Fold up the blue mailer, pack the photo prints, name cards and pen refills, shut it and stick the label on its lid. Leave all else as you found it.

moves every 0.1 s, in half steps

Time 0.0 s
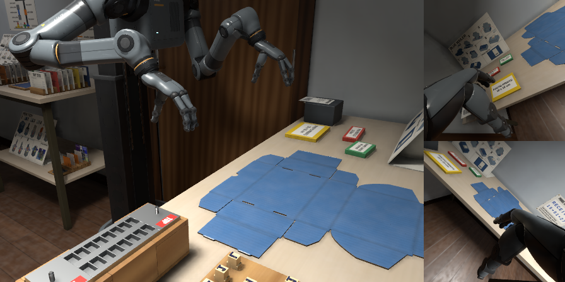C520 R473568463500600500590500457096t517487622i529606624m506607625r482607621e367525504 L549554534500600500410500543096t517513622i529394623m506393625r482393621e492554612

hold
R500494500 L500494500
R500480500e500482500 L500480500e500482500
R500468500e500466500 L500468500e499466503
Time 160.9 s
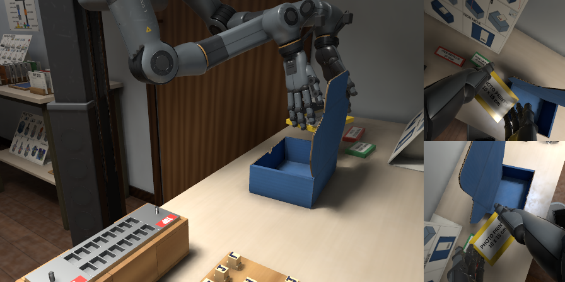C520 R572553469573561530464573441029t558603574i533643597m506653602r478644597e467527439 L573552469445561443432428488026t558397574i533362602m506347601r478356597e509508551

Rm500494506r501490510
R499500498500500500500r501489510 L499498498500500500500
R489500497500498500500 L491500496500498500500
R474500494502494496500m500495505r501490509 L470502485499494503500
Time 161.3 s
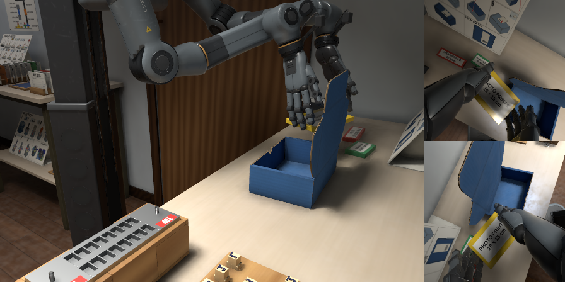C520 R571553468572563530463571440027t558603574i533643597m506649605r479640600e466527439 L573552470447563443431429487025t558397574i533360601m506350605r478359600e509508552

R458498487502488496500m500497504 L451504475498490504500r501504504
R447498480502484496500m500498503r501493507 L439502470498486504500m500505505r500503503
R444500475502482496500m500499501r501494506 L433502464496484505500m500504504
R446502466502482496500m500498502r501495505e438506453 L432504458496482505500m500503503r500502502
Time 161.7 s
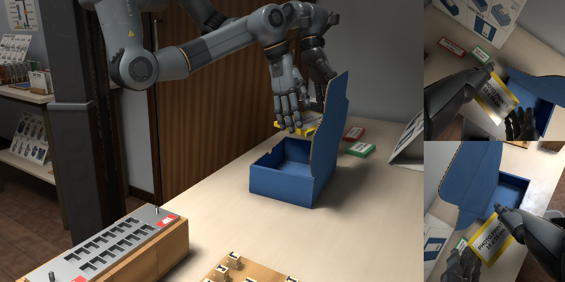C520 R560554464569562537469571437027t558603574i533643597m506649605r479640601e454530434 L563552465453563438433429480025t558397574i533360601m506350605r478358600e502514553

R451500459503480498500m500499502r501496504e440500447 L437506451498482504500m500502503
R454502453503478498500m500500501r500497504e439496445 L441506442498480504500m500502502r500502502
R460502442503478498500m500501499r500497503 L449506435497480502500r500502502e480516477
R468502436503478498500m500502497r500497503 L457504430497480502500m500503503e502502480
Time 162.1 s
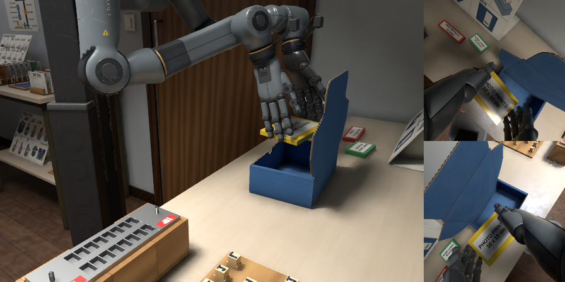C520 R549555453563562547479572434028t558603574i533643597m506651604r478642600e442529422 L552553454462562431437429470026t558397574i533360601m506349603r478357598e496519550

R477500437502480499500m500500499 L469502430498482504500m500502502r500502502e521488481
R489502437501482497500r500498502 L481502430498484504500e533478477
R497502439501486497500 L491504432498486501500m500502502r500502502e539474471
R505500444502488499500m500501499r500499502 L498502437498490501500m500502502e537472467
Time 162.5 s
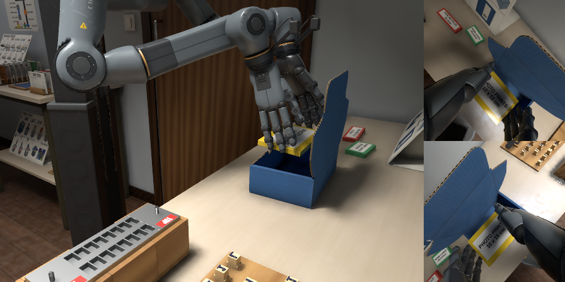C520 R546555439557562554488572431028t558603574i533643597m506651604r478642600e435526413 L548554440471562427441429463026t558397574i533360601m506348602r478356597e502515545

R507498459m500501498r500499501 L503500452498494501500e528478472
R504498479502496499500m500501498 L501498474e513488486
Rm500501498r500498501 Le502498496
Rm500501497r500500499 Lm500501502
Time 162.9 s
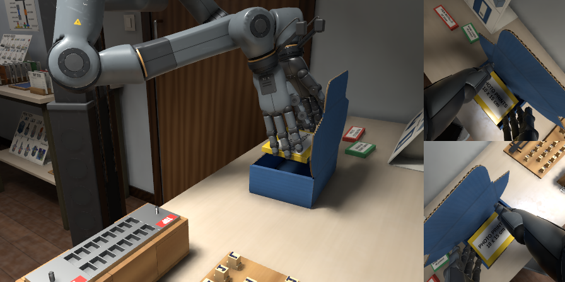C520 R546556433555562556490572431028t558603574i533643597m506651604r478642601e435525409 L548555434472562427442429461026t558397574i533360600m506348602r478356597e506512541

Rm500502496r500501498
Rm500502496r500501498 Lm500502502
R502498503m500503495r500501497 Lm500501501
Rm500504494r500501497 Lm500499498
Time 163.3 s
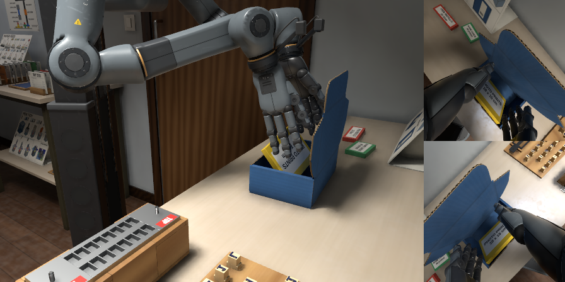C520 R547555433555561557490572431028t558603574i533643597m506651604r479641602e435525409 L548554433472562426442428462026t558397574i533360600m506349604r478358599e505512541

Rm500504495r500503495 L500500500498498501500r500499499
Rm500502497 Lr500498498
Rm500502497 Lr500498498
Li500501500
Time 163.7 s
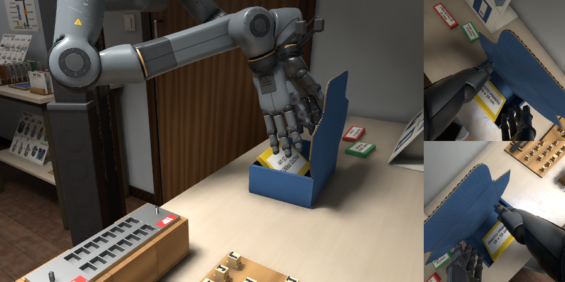C520 R547555434555561557490572432028t558603574i533643597m506651604r478641601e435525409 L548554433473561426443428462026t558397574i533360600m506348602r478357598e505512541

Rm500504495 Li500497496
hold
Rm500502497
R500502500500502500500m500503497 L499502503
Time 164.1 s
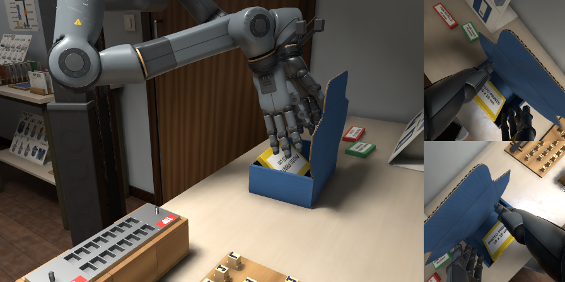C520 R547555434555561557490572432029t558603574i533643597m506653602r478641601e435525409 L548554433473561426443428462026t558397574i533360600m506348602r478356597e505512541

R498512497497510502500 L498514504503490498500
R496524493492520502500 L496528505506482494500i500501500
R497532495492516502500m500499501 L495534503506484494500i500497496
R499534498497508502500m500498502 L497536502505492497500
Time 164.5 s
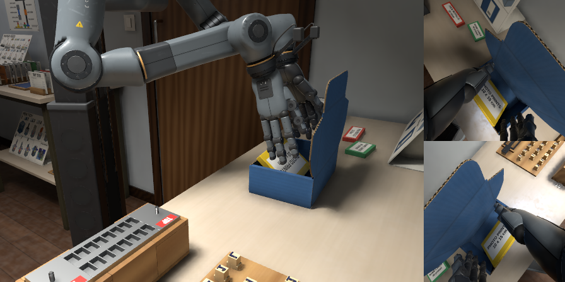C520 R546560432559564549482569430030t558603574i533643597m506655599r478641601e435526412 L547559434481564426444431454026t558397574i533362602m506347602r478356597e503514541

R500534500m500498502 L500536500502496499500
R500536500498502501500 L500536500502498499500
R500536500 L497536499
R499530503 L497532499i500501500e498500497
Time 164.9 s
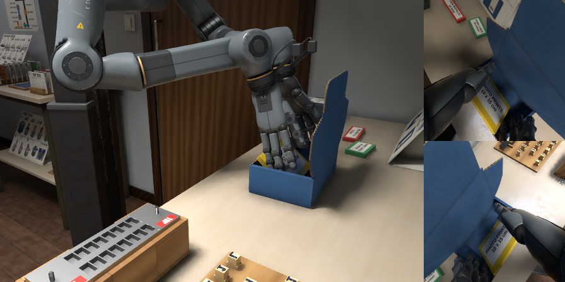C520 R546568432559565547481568430029t558603574i533643597m506653601r478642600e434526414 L547567434483566426445432452027t558397574i533360600m506347602r478356597e501515539

R500516507503496498500r500503496 L495518499497504502500i500497496
R498502513507490496500 L493500500493510504500
R499496514510486494500r500502496 L490494499490514506500
R499494514510488494500r500498501 L489492497490512506500
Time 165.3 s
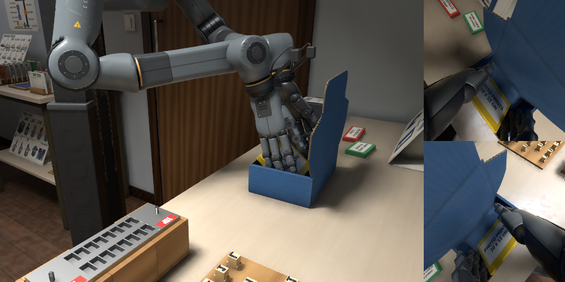C520 R546569434557562553487571431029t558603574i533643597m506653601r478645597e433526413 L546569434477562425444429459027t558397574i533360600m506347602r478353594e501515541

R500496512509494495500r500500498 L491494496493508504500
Rr500497502e496498493 Li500501500
Rr500500498 L497498495
Rr500497501 Li500497496r501506508
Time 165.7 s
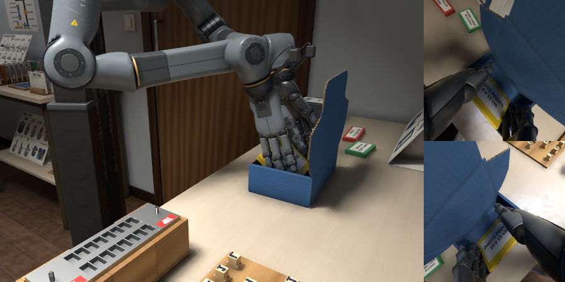C520 R546568434556561556490572432029t558603574i533643597m506653601r478645596e432525411 L545568434473560425443427462025t558397574i533362603m506347602r478352591e501515542

R504500507r500499498 L499498494498498501500r501507509
R508500502 L503500494498494501500r501506508
R512500497503502498500 L508500491498492501500r501506507
R513500495502504499500r501496505 L511500487498490501500r501506507
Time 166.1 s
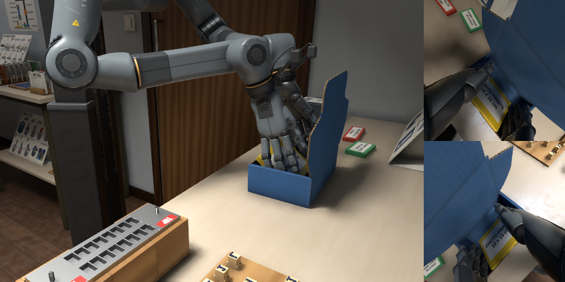C520 R547569434557560556489573433029t558603574i533643597m506653601r478648589e433525411 L546569433475560424444427460026t558397574i533360601m506347602r478354596e501515541

R513500495502504499500r501495506 L514500488498490501500
R512502497502504499500r501494508 L512502489498490501500
R511504498502504499500 L510504490498490501500
R511506498501504497500r501494509 L508506491498488501500r501505505
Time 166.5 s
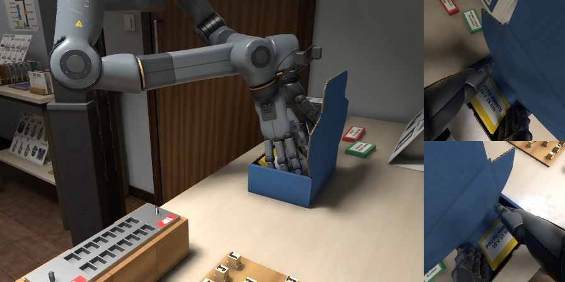C520 R549570433558560555487573433029t558603574i533643597m506653601r478648589e435526411 L549569432480560423447427457026t558397574i533360601m506347602r478355597e501515538

R512508500502504496500r501493509 L508508491498490501500
R512516500r501493510 L508514491497492499500
R512522497r501490511 L508516491497494499500
R512526497r501491511 L506522490r501506506
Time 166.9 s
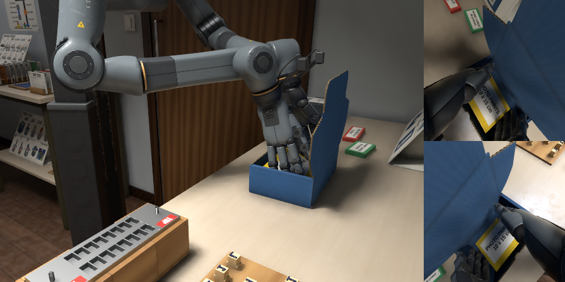C520 R550573431559560553486573433029t558603574i533643597m506653602r478647593e436526412 L552572431485561422449428454026t558397574i533360600m506347602r478355596e500515535

R511528498502500499500 L506524490r501506507
R507522496498504501500 L505524497502502499500r500504504
R505524493498504504500r500497504 L506524503506504499500r500500501e509494495
R506524490498504504500r500498502 L506524503508506498500r500500499e513490499
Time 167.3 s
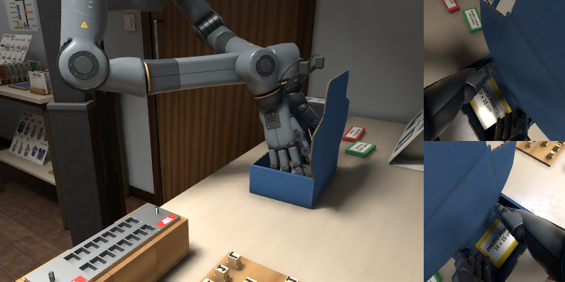C520 R551575431560563550484570430027t558603574i533643597m506650604r478641600e439527413 L552574430485562423448429453026t558397574i533360600m506347602r479361603e501514532

R505522488498506504500r501500500 L507520505508508498500r500498498e515490505
R505512493m500506494r500503497 L504510502e513494511
R505502501m500502498r499505495 L500498496m500496496r499492493e511496515
R508504498500500500500r499508493 L506506499500500500500r499491492e496502498
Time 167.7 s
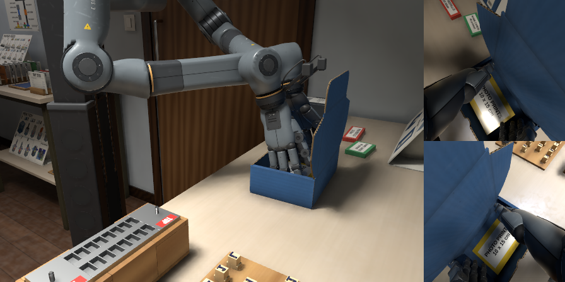C520 R551576429558567546479567429029t558603574i533643597m506653602r479634607e440527414 L553576431485567427445433450025t558397574i533360600m506350604r479361603e505511533

Rm500501498r499508492 Lm500496495r499494493
Rm500502497r499510491 Li500501500m500496496r500496496
Ri500500499m500504496r499506494 Li500497496m500494493r500498498
Ri500498502m500505494r500502498 L495502499m500494493
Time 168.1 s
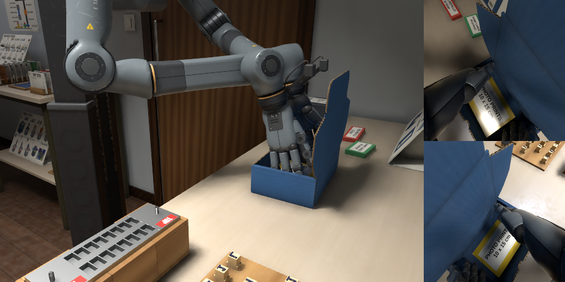C520 R552577428559568544478566428027t558603574i533642597m506649606r478644597e440527414 L554576432486567428446433448024t558397574i533362602m506351606r478357598e504512532

R500498507i500500499m500504495 L494498497498504501500m500494493
R499488505502496496500m500505493 L494490497497506502500m500495493
R499482505504494495500m500506493 L491482496495506503500m500496494
R498478504507496496500 L493480500495506503500i500501500m500496494
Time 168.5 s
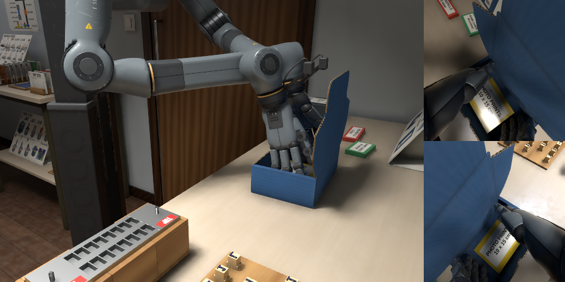C520 R552575429559566547481568429028t558603574i533642597m506653601r478644597e439527413 L553575431483566427445432451027t558397574i533360600m506347601r478356597e504512533

R498474504507494496500 L494478501495508503500i500497496
R493462504507492496500 L493464504495510503500m500497496
R490452506505490497500m500498502 L491452508493510504500m500499499
R485444506505490497500m500497504e485492481 L488442511493510504500
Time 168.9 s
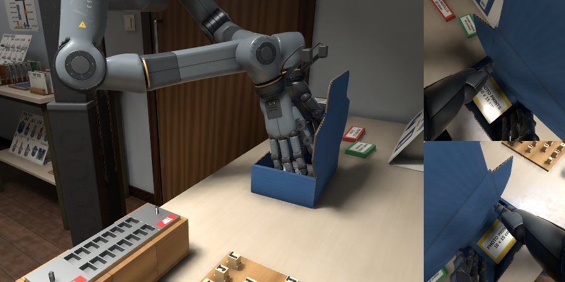C520 R551568430559562553486572432030t558603574i533642596m506656598r478644597e436526412 L551568431477563425444429457028t558397574i533360600m506343596r478356597e505512538

R480436505507490496500e482490480 L487436517495510503500m500503504
R471426503507490496500e475490484 L483426523495510503500i500501500m500504505
R470430504503492498500e477490488 L483430526495508503500i500497496
R481460504502496499500e487494494 L489460518
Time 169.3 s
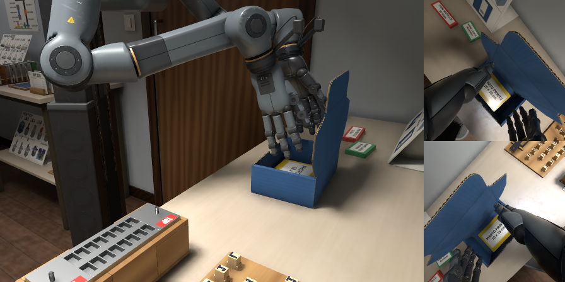C520 R545552431556558559493575434029t558603574i533642596m506653601r478644597e432524408 L548552436471558424443426465026t558397574i533362602m506346600r478356597e506511546

R495488503 L499488505
hold
L501500497i500501500m500500501
hold
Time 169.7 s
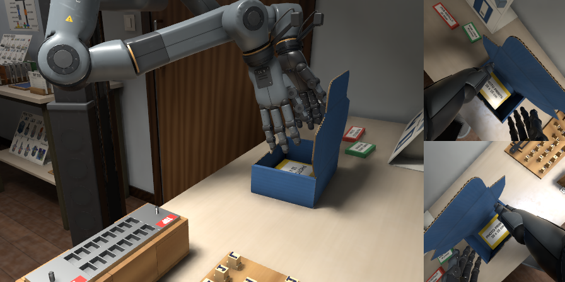C520 R544551432556557560493575434029t558603574i533642596m506653601r478644597e431524408 L548551437470558424443425465027t558397574i533361601m506346601r478356597e507510547

Li500497496
hold
R497500499 L498500501
R498500497
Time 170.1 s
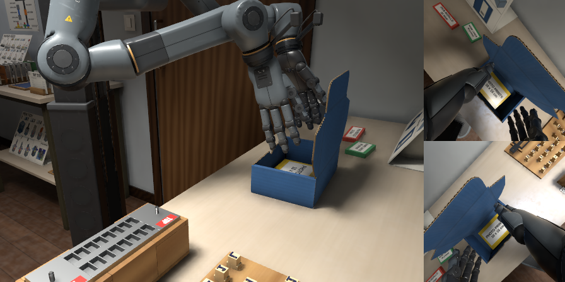C520 R544551432556557560493575434029t558603574i533642596m506653601r478644597e431524408 L547551437470558424443425465027t558397574i533361601m506347602r478356597e507510547

hold
hold
hold
B500500493
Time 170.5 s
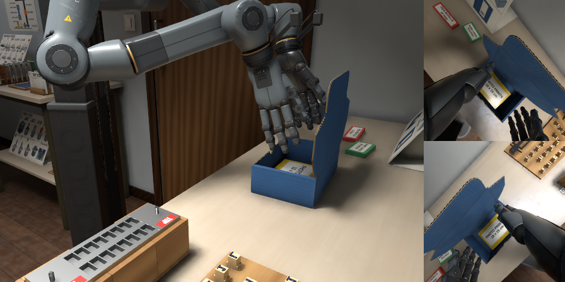C520 R544551431556557560493575434029t558603574i533642596m506653601r478644597e431524408 L547551437470558424443425465027t558397574i533360601m506347602r478356597e507510547

B500500478
R499500498 L499500498 B500500459
L497500495 B500500444
R497500495 B500500438
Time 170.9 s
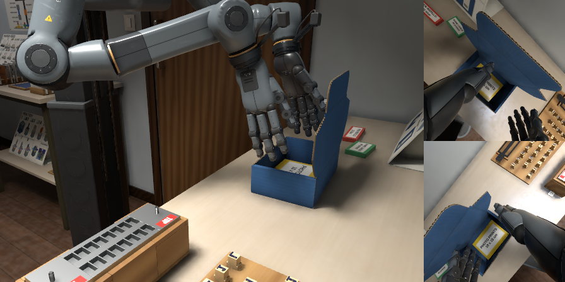C520 R535551418563558552485575436029t558603574i533642596m506653601r478644597e423523409 L539551423460558429439425473027t558397574i533360601m506347602r478356597e512510539

B500500439
B500500449
B500500463
B500500483
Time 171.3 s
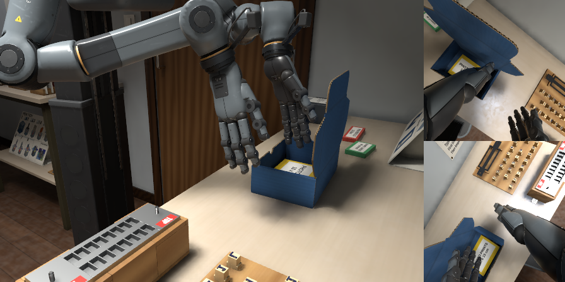C520 R524551404570557543476575438029t558603574i533642596m506653601r478644597e410523411 L528551409451558435436425481027t558397574i533360601m506347602r478356597e518510526

R502500503
R502500503 L502500503
hold
hold
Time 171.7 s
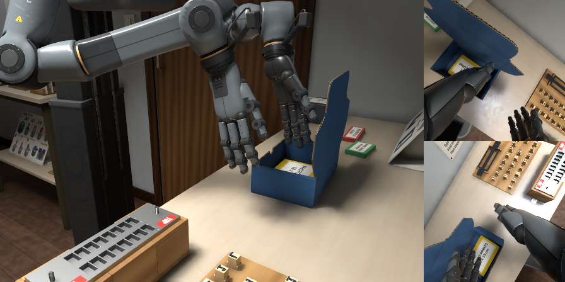C520 R524551404569557543476575438029t558603574i533642596m506653601r478644597e409523412 L529551409451558435436425481027t558397574i533360600m506347602r478356597e519510526

R500500500
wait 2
Lm500498498
Lt507505503i500500499m500500499
Lt522527517i499510510m500506506r500504504
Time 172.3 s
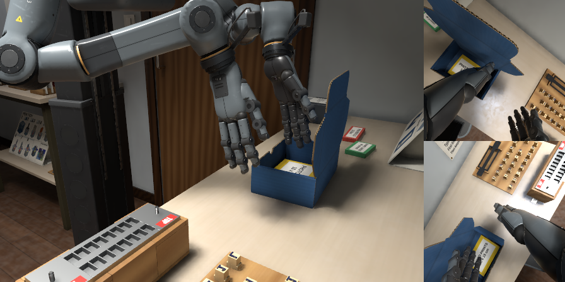C520 R525551405569557543477575438029t558603574i533642596m506653601r478644597e409524412 L529551409451558435436425481027t559398574i533361601m506347602r478356597e518510526

Lt518556535i498519516m500525518r501513512
Lt488581545i497527518m500534519r503525519
Lt443589532i498521512m500533513r503529518
Lt447561514i499513506
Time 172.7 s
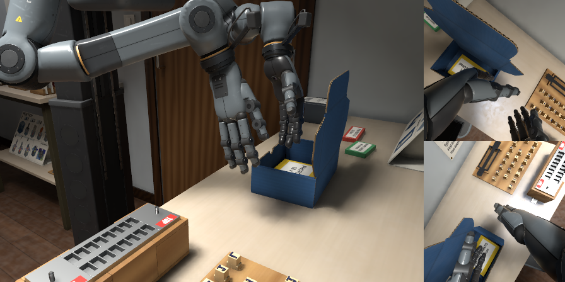C520 R524551404569557543477575438029t558603574i533642596m506653601r478644597e409524412 L529551409451558435436425481078t556480623i530388621m506382624r481380616e519510526

Lt466531500m500511501r501513505
Lt487513497m500505500
Lt492505498
hold
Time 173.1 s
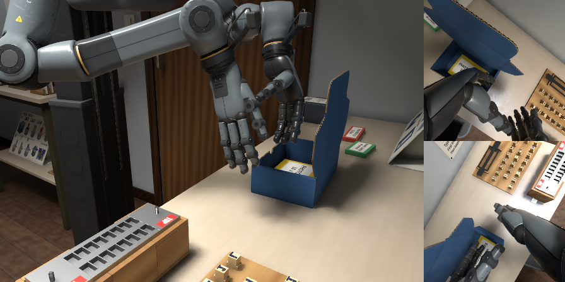C520 R524551404569557543477575438029t558603574i533642596m506653601r478644597e409524412 L529551409451558435436425481096t520512622i529394623m506393625r482393621e519510526

R500500500499498498500 L503500505t497498501i499506502m500503500r500502500
R493500495491484496500 L515500538501506495500t499492502i499510502m500508500r501508500
R485500490480466493500 L527502575502512492500t500489502m500512500r501511500
R482500489475458489500 L534504596503512489500t500494501m500505500r500504500
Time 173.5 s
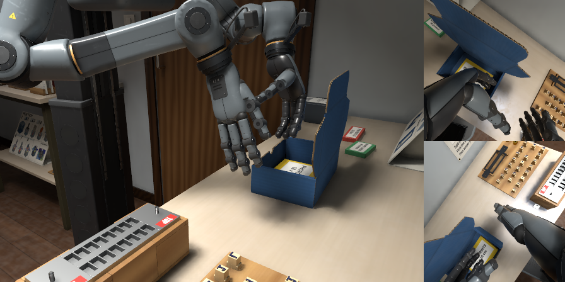C520 R523551403565559548487571430029t558603574i533642596m506653601r478644597e406521409 L532551417450560437433428483088t517506624i528403625m506401625r483401621e519511533

R481502490475458489500 L536502599503514489500i500502499m500504500r500504500e510486586
R480502489475456489500 L538502598503514489500t500501500m500502500e509480585
R481502488474456487500 L537504596503514489500e504478583
R483502487474458487500 L536504595506514490500t500499499
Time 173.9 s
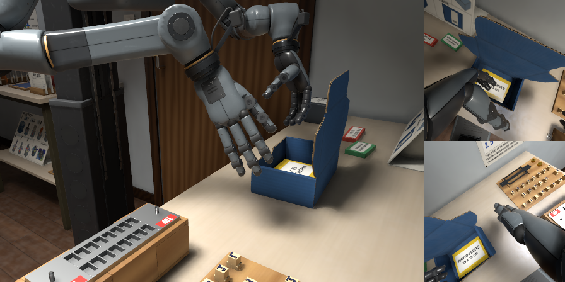C520 R519551402555563555514558420029t558603574i533642596m506653601r478644597e398514401 L539552436450565443426433488082t517504624i528405624m506404625r483404621e521507552

R481500488475458489500 L535502597506514490500t500497501i500502501m500501500
R482500489473456490500e473452458 L535502597503514489500t500500499i500500501
R481502490473456490500e478448457 L537504596503514489500t500499500i500501500
R482502489475458489500e480450461 L537504596505514488500t500493500i500504500m500502500
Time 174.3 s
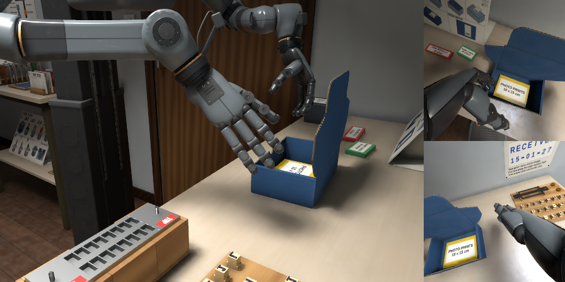C520 R514552399540572557548537420029t558603574i533642596m506653601r478644597e392504393 L548553460451572451419441495080t517502624i528406625m506405625r483405621e519501569

R482502489475458489500 L537504596505514488500t500486501i499508500m500504500
R482500489475458489500 L539502593505516488500t500501500i500498500m500499500
R481500490475458489500 L546502591505518488500t500506499
R481500490475456489500 L561500578506522483500
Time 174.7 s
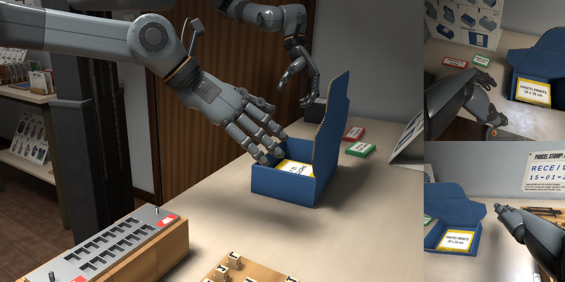C520 R510552397528580553574517435029t558603574i533642596m506653601r478644597e389493385 L558554480453578459414449503076t517498624i528407625m506406625r483405621e516491582

R482502489475456489500 L577500562508528477500e512462516
R482502489475458489500 L590498540509534472500e523470496
R482502489476458491500 L599498524510538469500
R481502490476458491500 L599498503510540464500
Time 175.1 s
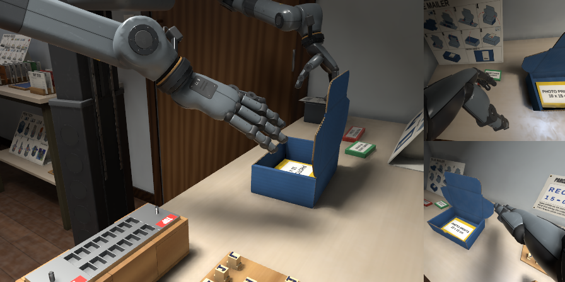C520 R506553395520587546591502458029t558603574i533642596m506653601r478644597e391478376 L574554490459587473409464519080t517502624i528406625m506405625r483405621e520485582

R481502490475458489500 L597498488510542462500
R479502491475456489500 L589498467512544461500
R479502491475456489500 L581500449512544461500
R481502490475456489500 L571512436513544462500
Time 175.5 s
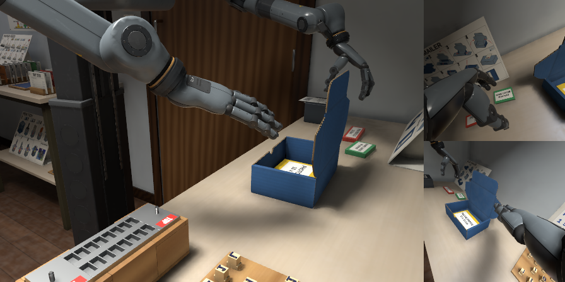C520 R501553393514594532599487494029t558603574i533642596m506653601r478644597e396464369 L597555485482598492414488550080t517502623i528406625m506405625r483405621e528487570

R481502490476458491500 L563528434511540463500
R481502490474458492500 L542560453507528475500e516524435
R480500493473456490500 L521588476504514486500e503534445
R478500494475456489500 L507602492e491542452
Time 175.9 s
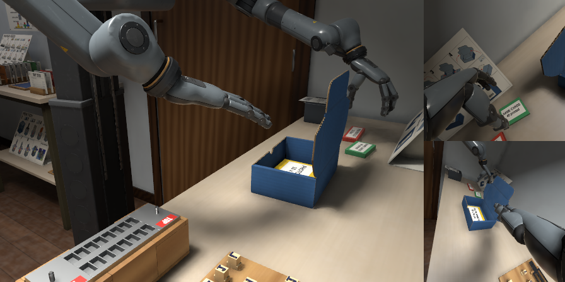C520 R497554390513598517594482529029t558603574i533642596m506653601r478644597e404452366 L607566475499600500426499567080t517502623i528406625m506405625r483405621e532491556

R478500494476460491500 L499602498e487542454
R486500496484474493500 L496568500
L495528499
R497500499500498500500
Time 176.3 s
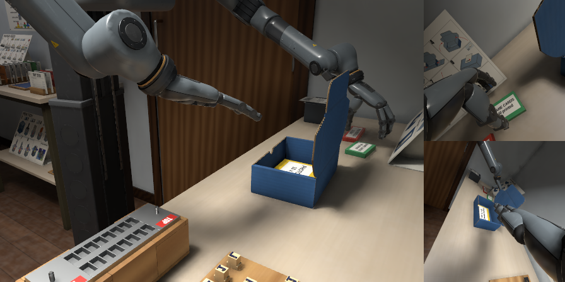C520 R495554389516598508585482550029t558603574i533642596m506653601r478644597e406448365 L607581475500600500426499567080t517502623i528406625m506405625r483405621e530497550

hold
hold
hold
hold
L501500497
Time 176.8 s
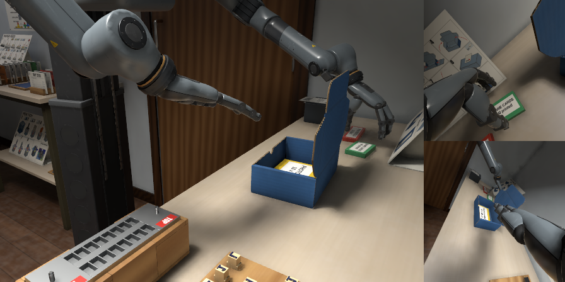C520 R495554389515598509585482550029t558603574i533642596m506653601r478644597e407448365 L607581475500600500426500567080t517502623i528406625m506405625r483405621e530497550

R503500501 L502500499
L502500499
hold
hold
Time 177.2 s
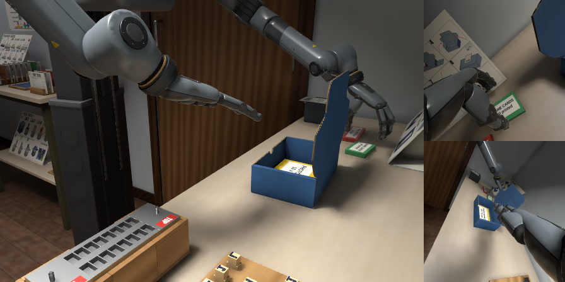C520 R495554389515598509585482550029t558603574i533642596m506653601r478644597e407448365 L607581475500600500426500567080t517502623i528406625m506405625r483405621e530497549

hold
L499534505
L496566509
L495566507
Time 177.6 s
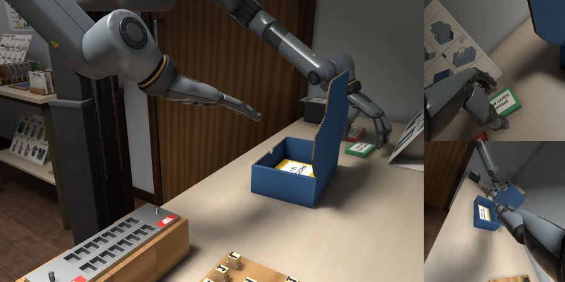C520 R495554389515598509585482550029t558603574i533642596m506653601r478644597e407448365 L606590476499600500426499567080t517502623i528406625m506405625r483405621e529500546

L500544504499500498500
L501522502
hold
hold
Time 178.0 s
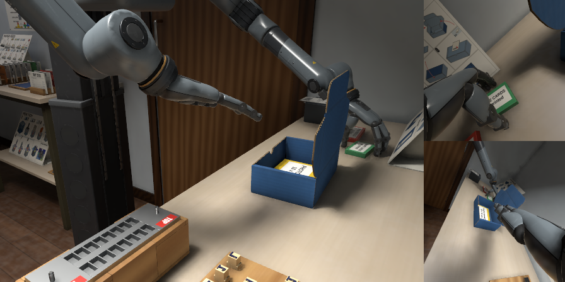C520 R495554389515598509585482550029t558603574i533642596m506653601r478644597e407448365 L607594476500600500426500567080t517502623i528406625m506405625r483405621e528502542

hold
Lt500497500i500502500m500503500r500502500
Lt500491500i499507500m500508500r501508500
Lt500488500i499511500m500512500r501512500
Lt500488500i499511500m500512500r501512500
